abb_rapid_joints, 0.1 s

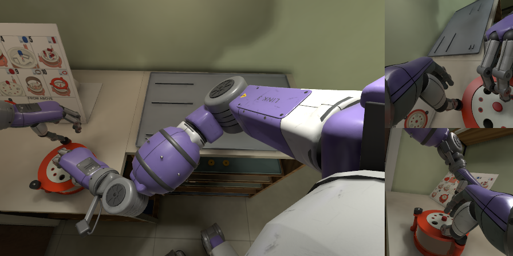R joints 74 10 -108 102 -33 -71 120, 411 180 71, 44 51 -74, 81 14 57, 27, tips 16 28 124, 24 70 126, 7 70 125, -10 40 66. L joints 95 48 -93 82 113 -47 -57, 525 159 80, 0 -1 -100, -24 97 -1, 31, tips 15 -24 124, 24 -69 125, 6 -69 125, -10 -41 66. Torso joints 465. Base. Head -29 60. Camera 128 -33 536, 44 -25 -86, -49 -87 0
T_ROB_R: MoveAbsJ [73.5,10.3,-108.4,102.4,-32.5,-70.7,119.9], vmax, fine, tool0;
T_ROB_R: g_MoveTo 26.6;
T_ROB_R: Set_thumb [15.9,28.3,123.6];
T_ROB_R: Set_index [23.9,70.1,125.8];
T_ROB_R: Set_middle [6.5,69.8,125.2];
T_ROB_R: Set_ring [-10.1,40.1,66.0];
T_ROB_L: MoveAbsJ [94.9,47.5,-93.2,81.6,113.1,-47.1,-57.1], vmax, fine, tool0;
T_ROB_L: g_MoveTo 30.5;
T_ROB_L: Set_thumb [14.7,-23.8,124.3];
T_ROB_L: Set_index [23.9,-69.2,125.3];
T_ROB_L: Set_middle [6.3,-69.4,125.0];
T_ROB_L: Set_ring [-10.3,-40.6,66.0];
Set_torso [464.8];
Set_base [0.0,0.0,0.0];
Set_head [-29.2,59.6];

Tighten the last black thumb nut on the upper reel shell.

T_ROB_R: MoveAbsJ [73.3,10.0,-108.6,101.5,-32.8,-70.3,120.2], vmax, fine, tool0;
T_ROB_R: g_MoveTo 38.2;
T_ROB_R: Set_thumb [11.9,16.5,124.5];
T_ROB_R: Set_index [24.5,69.5,126.0];
T_ROB_R: Set_ring [-10.0,40.1,66.1];
T_ROB_L: MoveAbsJ [94.9,47.5,-93.2,81.5,113.2,-47.2,-57.2], vmax, fine, tool0;
T_ROB_L: Set_thumb [14.5,-23.8,124.4];
T_ROB_L: Set_index [23.9,-69.3,125.3];
T_ROB_L: Set_middle [6.2,-69.5,124.9];
T_ROB_L: Set_ring [-10.3,-40.6,66.1];
Set_base [0.1,0.1,0.0];
Set_head [-29.3,59.6];
